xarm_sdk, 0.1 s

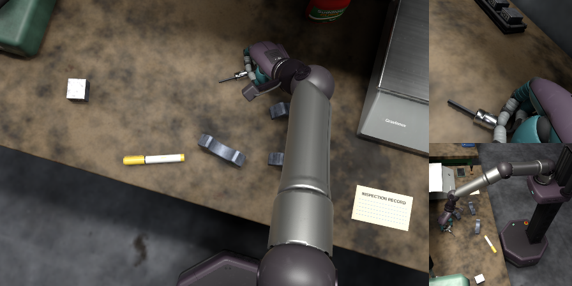R 761 218 0, -13 18 -97, 83 56 0, 0, tips 18 38 106, 19 52 109, 7 45 63, -10 43 56, -22 42 51. Camera 472 223 864, 12 3 -99, 28 -96 1
arm.set_servo_cartesian([760.9, 218.4, 0.0, -179.7, -12.9, 124.3])
arm.set_gripper_position(0)
arm.move_thumb(17.7, 37.6, 106.4)
arm.move_index(19.0, 51.9, 108.5)
arm.move_middle(6.6, 45.0, 63.1)
arm.move_ring(-9.8, 43.4, 56.3)
arm.move_little(-22.0, 41.6, 50.5)

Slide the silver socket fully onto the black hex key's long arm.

arm.set_servo_cartesian([755.6, 223.7, 10.8, -179.6, -12.9, 125.7])
arm.set_gripper_position(2)
arm.move_thumb(17.3, 46.5, 101.5)
arm.move_index(20.9, 43.3, 102.9)
arm.move_middle(6.6, 45.1, 63.0)
arm.move_ring(-9.9, 43.1, 56.6)
arm.move_little(-21.6, 41.7, 50.9)
